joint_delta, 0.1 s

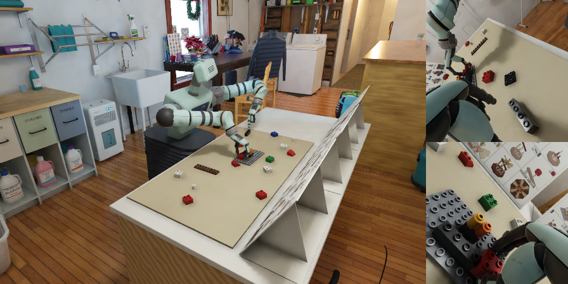R joints 115 81 -89 118 87 -78 95, 596 -223 837, 0 -2 -100, 100 -4 0, 25, tips 13 19 104, 20 57 105, 6 57 105. L joints 100 78 -62 120 132 -69 -1, 482 112 875, 0 0 -100, -12 99 0, 55, tips 13 7 104, 13 -85 105, 5 -37 62. Torso joints 82. Base. Camera 1157 -1291 1459, -52 75 -41, 83 56 -2

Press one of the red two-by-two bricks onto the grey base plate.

R491496498499487506504485t504532487i498483494m498484494 L500499500498500500499500t500500500i500499500m500500500 B500500500
